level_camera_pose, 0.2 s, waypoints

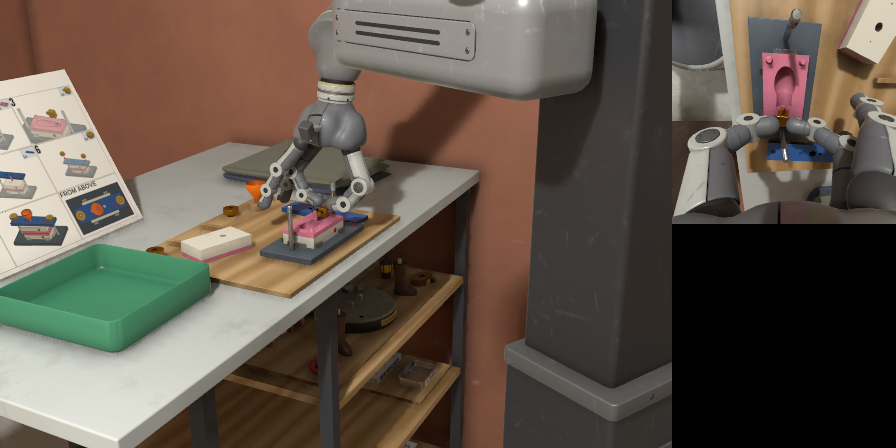R -30 409 1244, -13 99 -5, -87 -9 48, 8, tips 0 -18 158, 30 95 176, 0 13 160, -30 95 177. Base. Camera 470, -1 33 94, 100 3 0
R492602561487599495413491548008t500500500i500500500m500500500r500500500 B500500500

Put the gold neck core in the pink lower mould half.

R492603561490599497413493548000t500505497m500492495r500500499
